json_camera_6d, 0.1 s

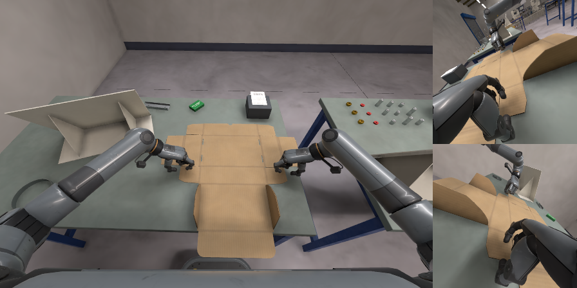R 286 119 719, -13 72 68, -95 -29 12, 21, tips 17 21 108, 26 72 109, 6 44 75, -13 40 67. L -145 107 727, 12 72 68, -97 24 -8, 21, tips 17 -21 108, 26 -72 109, 6 -44 75, -13 -40 67. Base. Head 0 52. Camera 660, 0 -61 -79
{"right": {"position": [0.286, 0.119, 0.719], "rotation": [-0.287, 0.630, -0.722, -0.949, -0.291, 0.123], "gripper": 0.021, "thumb": [0.017, 0.021, 0.108], "index": [0.026, 0.072, 0.109], "middle": [0.006, 0.044, 0.075], "ring": [-0.013, 0.040, 0.067]}, "left": {"position": [-0.145, 0.107, 0.727], "rotation": [0.221, 0.650, -0.727, -0.968, 0.239, -0.080], "gripper": 0.021, "thumb": [0.017, -0.021, 0.108], "index": [0.026, -0.072, 0.109], "middle": [0.006, -0.044, 0.075], "ring": [-0.013, -0.040, 0.067]}, "base": [0.000, 0.000, 0.000], "head": [-0.001, 0.908]}

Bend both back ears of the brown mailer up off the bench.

{"right": {"position": [0.283, 0.131, 0.736], "rotation": [-0.285, 0.634, -0.718, -0.950, -0.289, 0.122], "gripper": 0.021, "thumb": [0.017, 0.021, 0.108], "index": [0.026, 0.072, 0.109], "middle": [0.006, 0.044, 0.075], "ring": [-0.013, 0.041, 0.067]}, "left": {"position": [-0.143, 0.120, 0.743], "rotation": [0.219, 0.654, -0.724, -0.968, 0.237, -0.079], "gripper": 0.021, "thumb": [0.017, -0.021, 0.108], "index": [0.026, -0.073, 0.109], "middle": [0.006, -0.044, 0.075], "ring": [-0.013, -0.041, 0.067]}, "base": [0.000, 0.000, 0.000], "head": [-0.001, 0.908]}
